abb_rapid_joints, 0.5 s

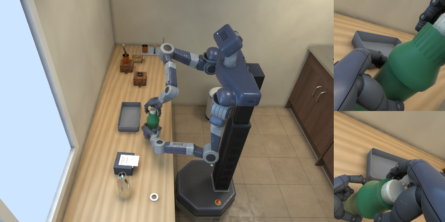R joints 4 100 -106 99 65 -91 122, 453 -2 222, 0 0 -100, 91 -42 0, 70, tips 15 4 124, 24 89 126, 6 89 126, -10 40 66, -22 39 60. L joints 54 15 -64 78 89 -60 -9, 455 6 108, -28 -90 -34, -95 30 0, 71, tips 15 -6 125, 23 -92 125, 5 -92 125, -10 -42 56, -22 -42 51. Torso joints 684. Base. Camera 416 1204 1346, -3 -74 -67, -100 1 3
T_ROB_R: MoveAbsJ [4.4,100.2,-106.3,99.5,65.1,-91.4,122.2], vmax, fine, tool0;
T_ROB_R: g_MoveTo 69.5;
T_ROB_R: Set_thumb [15.3,4.4,124.3];
T_ROB_R: Set_index [23.5,88.9,125.6];
T_ROB_R: Set_middle [6.1,89.0,125.6];
T_ROB_R: Set_ring [-10.2,40.1,66.3];
T_ROB_R: Set_little [-21.6,38.7,59.5];
T_ROB_L: MoveAbsJ [53.7,15.5,-64.1,77.9,88.6,-60.3,-9.1], vmax, fine, tool0;
T_ROB_L: g_MoveTo 70.9;
T_ROB_L: Set_thumb [14.7,-6.0,124.7];
T_ROB_L: Set_index [23.4,-91.9,125.3];
T_ROB_L: Set_middle [5.4,-91.7,125.3];
T_ROB_L: Set_ring [-9.9,-42.0,56.3];
T_ROB_L: Set_little [-21.7,-42.0,50.6];
Set_torso [683.9];
Set_base [0.0,0.0,0.0];

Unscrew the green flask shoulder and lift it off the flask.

T_ROB_R: MoveAbsJ [4.5,100.1,-106.4,99.5,64.9,-90.9,121.4], vmax, fine, tool0;
T_ROB_R: g_MoveTo 59.0;
T_ROB_R: Set_thumb [15.3,9.4,124.3];
T_ROB_R: Set_index [23.5,84.9,125.6];
T_ROB_R: Set_middle [6.1,83.1,125.6];
T_ROB_R: Set_ring [-10.3,39.9,66.0];
T_ROB_R: Set_little [-21.0,38.7,59.0];
T_ROB_L: MoveAbsJ [53.8,15.4,-64.1,78.0,88.6,-60.3,-9.2], vmax, fine, tool0;
T_ROB_L: g_MoveTo 56.3;
T_ROB_L: Set_thumb [18.7,-48.9,114.7];
T_ROB_L: Set_index [23.4,-68.9,124.3];
T_ROB_L: Set_middle [4.4,-70.7,122.3];
T_ROB_L: Set_ring [-9.9,-43.0,55.3];
T_ROB_L: Set_little [-21.0,-41.3,51.2];
Set_base [-0.1,0.0,0.0];
